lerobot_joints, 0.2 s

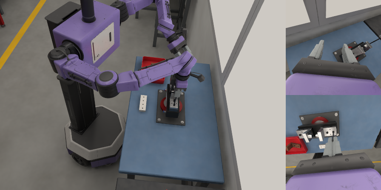R joints 98 14 93 65 -43 -121 -115, 584 -44 1072, 0 0 -100, 48 -88 0, 4. L joints 109 74 74 135 30 65 47, 533 204 1085, 80 -18 -58, -21 -98 0, 60. Torso joints 774. Base. Camera 761 -841 1980, -26 59 -76, 87 48 7
{"right_j1.pos": 98.0, "right_j2.pos": 13.6, "right_j3.pos": 93.5, "right_j4.pos": 64.7, "right_j5.pos": -43.3, "right_j6.pos": -121.5, "right_j7.pos": -115.0, "right_grip.pos": 5, "left_j1.pos": 108.6, "left_j2.pos": 73.9, "left_j3.pos": 74.1, "left_j4.pos": 134.9, "left_j5.pos": 29.9, "left_j6.pos": 64.7, "left_j7.pos": 47.0, "left_grip.pos": 64, "t1.pos": 773.6, "forward.pos": 0.0, "left.pos": 0.0, "turn_left.pos": 0.0}

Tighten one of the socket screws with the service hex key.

{"right_j1.pos": 93.6, "right_j2.pos": 13.2, "right_j3.pos": 100.7, "right_j4.pos": 64.8, "right_j5.pos": -46.1, "right_j6.pos": -127.7, "right_j7.pos": -147.2, "right_grip.pos": 0, "left_j1.pos": 108.8, "left_j2.pos": 73.8, "left_j3.pos": 74.2, "left_j4.pos": 134.9, "left_j5.pos": 30.1, "left_j6.pos": 64.9, "left_j7.pos": 46.8, "left_grip.pos": 64, "t1.pos": 772.1, "forward.pos": 0.0, "left.pos": 0.0, "turn_left.pos": 0.0}
